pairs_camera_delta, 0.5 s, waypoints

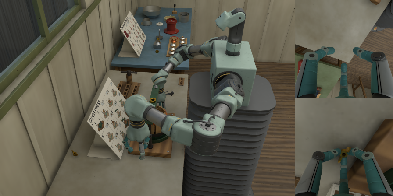R 76 78 1887, 2 80 60, -27 58 -77, 15, tips 0 -17 146, 14 8 146, -12 6 146. L -34 218 1184, 3 80 59, 69 -44 57, 53, tips 0 35 147, 30 -18 146, -30 -17 147. Base. Camera 1926, -2 -80 -60

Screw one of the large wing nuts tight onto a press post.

R: position x=-3 y=-92 z=-68 rotation rx=+0.0 ry=+0.0 rz=+0.1 grip=-15 thumb thumb_x=+0 thumb_y=+10 thumb_z=-4 index index_x=-12 index_y=-10 index_z=-7 middle middle_x=+12 middle_y=-6 middle_z=-7 | L: position x=+0 y=+0 z=+0 grip=+1 thumb thumb_x=+0 thumb_y=+0 thumb_z=+0 index index_x=+0 index_y=+0 index_z=+0 middle middle_x=+0 middle_y=+0 middle_z=+0 | base forward=+0 left=+0 turn_left=+0.0
